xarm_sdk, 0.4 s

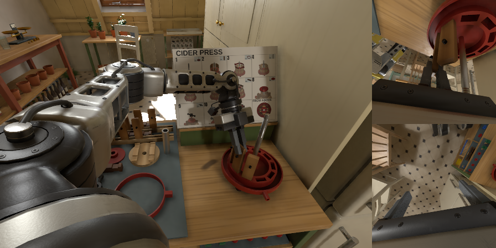R 369 -283 428, 0 0 -100, 0 100 0, 110. L 471 272 149, -14 -56 -82, 97 -23 0, 11. Base. Head 52 37. Camera 94 68 539, 50 63 -60, 78 -62 0
right.set_servo_cartesian([368.9, -282.9, 428.5, 180.0, 0.0, -180.0])
right.set_gripper_position(850)
left.set_servo_cartesian([470.9, 271.8, 148.7, -180.0, 35.3, 76.5])
left.set_gripper_position(86)
base.move(0.0, 0.0, 0.0)
head.move(51.6, 36.7)

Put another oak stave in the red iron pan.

left.set_servo_cartesian([470.8, 271.8, 141.0, -180.0, 35.3, 76.4])
left.set_gripper_position(1)
base.move(-0.2, -0.1, 0.0)
